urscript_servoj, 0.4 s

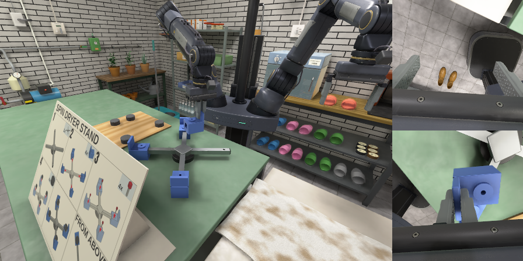R joints 3 34 36 103 -41 66 5, 424 -79 963, 0 0 -100, 74 -67 0, 8. L joints 0 1 -16 99 -20 75 -13, 361 384 1067, 0 0 -100, 0 -100 0, 110. Torso joints 503. Base. Camera 1032 157 1250, -81 -34 -48, -39 92 2
servoj([0.0495, 0.5992, 0.6258, 1.7962, -0.7096, 1.1573, 0.0823]) # right
rq_move(235) # right
servoj([0.0076, 0.0145, -0.2859, 1.7265, -0.3435, 1.3109, -0.2191]) # left
rq_move(0) # left
set_torso([0.503])
set_base([0.000, 0.000, 0.0000])

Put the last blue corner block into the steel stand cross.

servoj([-0.2374, 0.8069, 0.5910, 1.5895, -0.7322, 1.2126, 0.4694]) # right
rq_move(254) # right
servoj([0.0086, 0.0148, -0.2868, 1.7283, -0.3424, 1.3088, -0.2205]) # left
set_torso([0.504])
set_base([0.000, 0.000, 0.0002])
